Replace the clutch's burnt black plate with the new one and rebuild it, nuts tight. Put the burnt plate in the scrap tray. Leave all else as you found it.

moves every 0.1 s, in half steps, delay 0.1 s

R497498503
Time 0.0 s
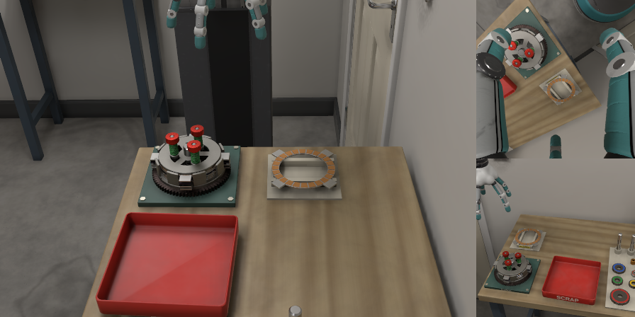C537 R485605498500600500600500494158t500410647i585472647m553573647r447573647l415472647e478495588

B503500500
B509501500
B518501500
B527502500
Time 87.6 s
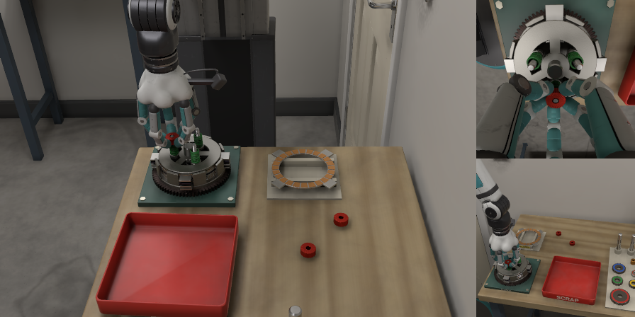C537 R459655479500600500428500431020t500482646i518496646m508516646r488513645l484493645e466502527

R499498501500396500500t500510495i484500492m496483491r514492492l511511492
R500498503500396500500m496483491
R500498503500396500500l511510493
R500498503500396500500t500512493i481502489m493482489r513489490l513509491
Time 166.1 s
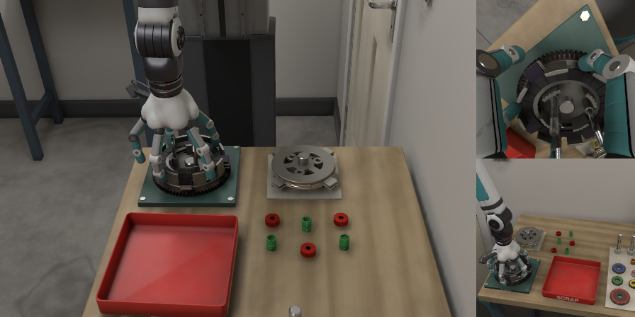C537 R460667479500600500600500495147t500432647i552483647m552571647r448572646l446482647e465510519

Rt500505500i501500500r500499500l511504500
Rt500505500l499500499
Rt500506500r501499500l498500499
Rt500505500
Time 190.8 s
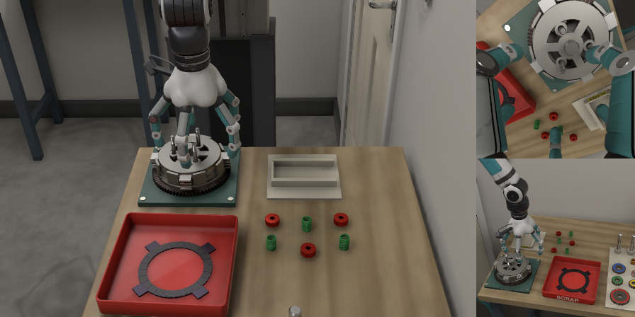C537 R475647465500600500600500502122t500428646i564479646m539554646r460555647l436479647e474503526

R523498472499492499500t500508500i489504500m493491500r507491500l511504500
R523498472499490499500t500508500i489504500m493490500r507491500l511504500
R523500472500490500500t500509500i489504500m493490500r507490500l511504500
R523500472500492500500t500509500i489503500m493490500r507490500l511504500
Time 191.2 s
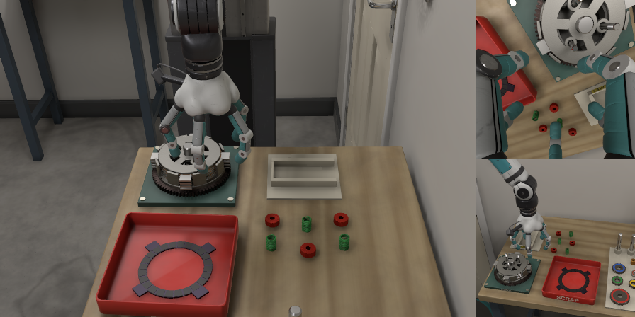C537 R481648457500600500599500510095t500439646i549484646m531542647r469543647l450484647e478506522

R521502473499492499500t500509500i489503500m493490500r507490500l511504500
R521504473499490499500t500509500i489503500m493490500r507491500l512503500
R521506473499490501500t500510500i489504500m493490500r507490500l512503500
R521510473499492501500t500511500i489504500m493490500r507490500l512503500
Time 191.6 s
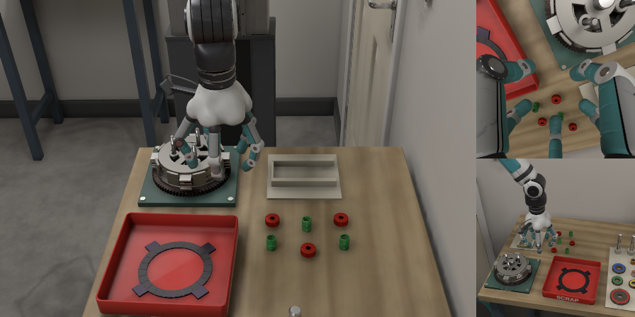C537 R485649451500600500599500516072t500449646i538488646m523532647r476533647l462488647e480509519

R521512473499492499500t500511500i489504500m493490500r507490500l511504500
R520514474499490499500t500511500i489503500m494491500r507491500l510504500
R520514474500490500500t500511500i495501500m497496500r504495500l505502500
R520514474500492500500t500512500i496501500m497497500r503496500l504501500
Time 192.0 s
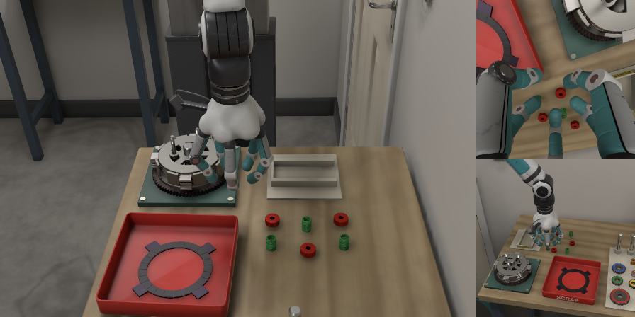C537 R490652445500600500597500523045t500463646i526492647m516521647r484522647l474492647e482514515

R520516474500492500500t500512500i498501500
R520516474499492499500t500502499i494502498m496495498r504494498l507502498
R521516476499492499500t500501500i499501500m500499500r501499500l501500500
R520516477500492500500t500502500
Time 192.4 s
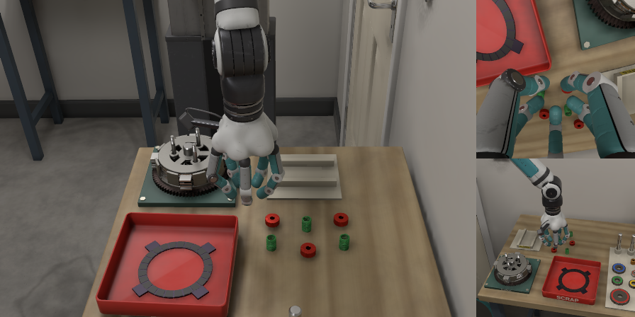C537 R495656439500600500596500529032t500473646i522493646m513518646r487518646l479493646e485520511

R518516476500492500500t500504499i497501498m498497498r502497498l503501498
R520514474499494499500t500509497i489503495m493491495r507491495l511504495
R520516474499496499500t500501500i501499500m501501500r499501500l499500500
R518516476499496501500
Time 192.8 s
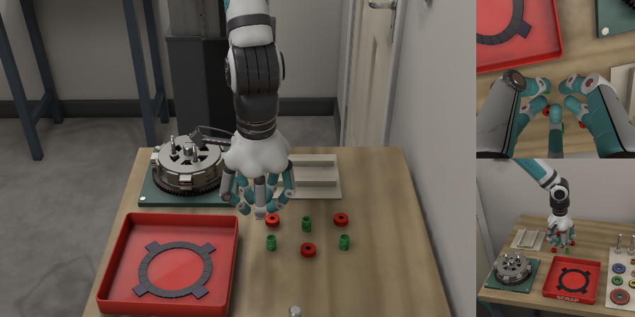C537 R500660433500600500594500534021t500478645i517495644m510514644r490514644l484495644e487526507

R517514477t500497502i507498503
R517510480
R509506489
hold
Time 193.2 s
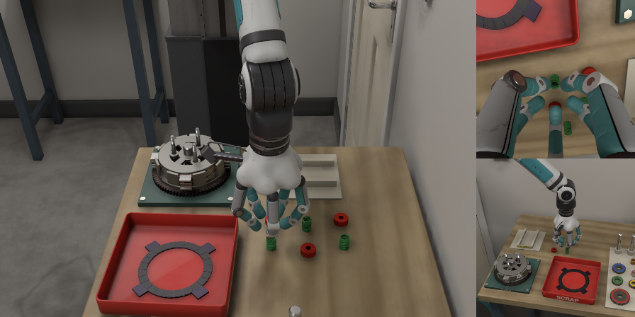C537 R504663427499600500593500536031t500476646i523493646m514519646r486519646l478493646e490533504

hold
hold
R497508503t500502500i499500500m499500500r501499500l501500500
R497520503t500501500
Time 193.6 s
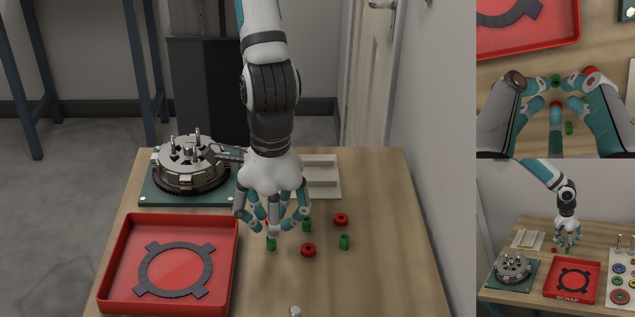C537 R504664427500600500593500536031t500476647i523493646m514519646r486519646l478493646e490534503

R497530503t500504498i495502498m497496498r504495498l505502498
R499532501t500501500i499500500m500500501r500499500l500500501
R500530503m500499500r500499500l500501500
R500520503t500503499i496501498m498497498r502497498l504501498
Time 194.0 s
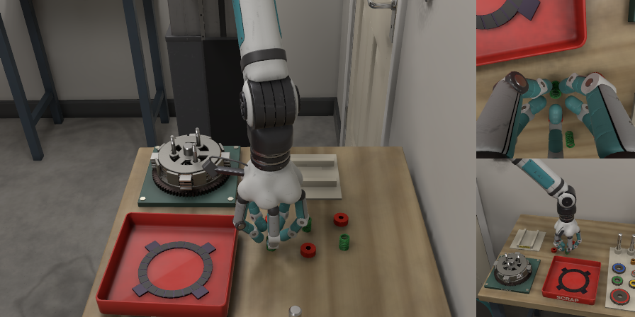C537 R504670427500600500593500536026t500479646i520493646m513518646r488516646l480493646e490538502

R497510503t500500501i500500501m500500501r500500501l501500501
R497500503499498499500t500503501i497501501m498498501r502498501l503501501
Rt500503501
Rt500505500i496501500m497496500r503497500l504502500
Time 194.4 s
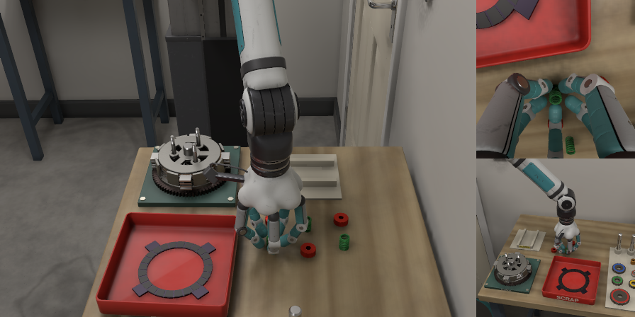C537 R504673428500600500593500537023t500481647i519494647m512516647r489515647l482494647e490540501

R499498501t500506500i495502500m497495500r503496500l505502500
Rt500505500i495502500r503496500l505501500
Rt500505500i495502500m497496500r503496500l505501500
Rt500502499i499501499m499499499r501499499l502500499
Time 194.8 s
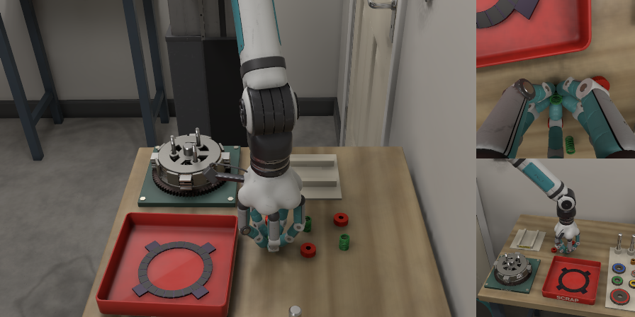C537 R504673427500600500593500537015t500485647i515495647m509513647r491513647l486496647e490540501

R499496501t500506497i493502496m496494496r504494496l507502496
R499482501t500509494i488504492m492489492r508489492l512504492
R498464504t500512493i485505491m490486490r510486490l515505490
R494454511m491487491
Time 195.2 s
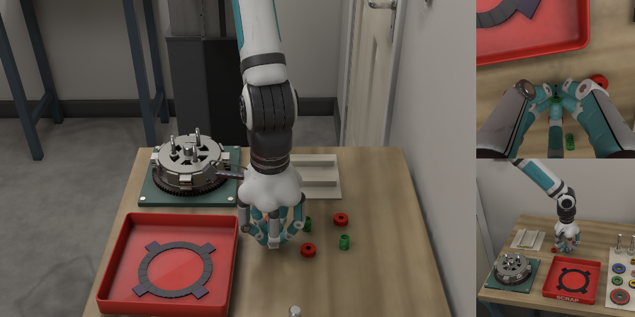C537 R504670427500600499593500536012t500487647i514496646m508512646r492512647l487496646e490539501

R489452518l514505492
R481460527
R477468537
R470470551
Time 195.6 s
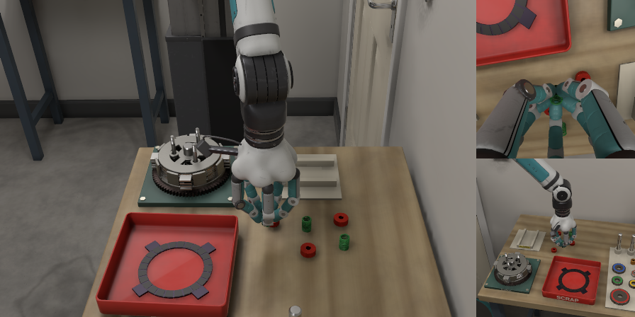C537 R501661432500600499593500536012t500487646i513496646m508512646r492511646l487496646e489530505

R462468563
R456464574
R453460579
R451458581
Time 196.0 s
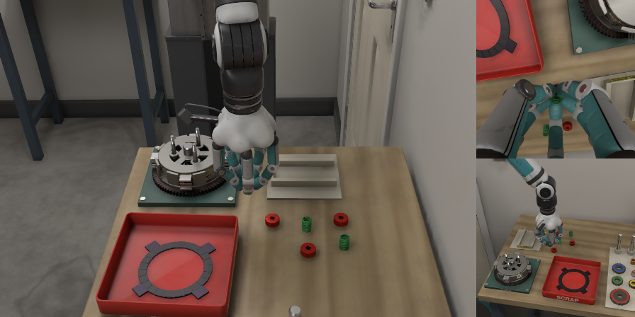C537 R492653448500600499593500536012t500487646i513496646m508512646r492511646l487496646e483513516

R450460582
R448464583503500500500
R450470582
R451482581
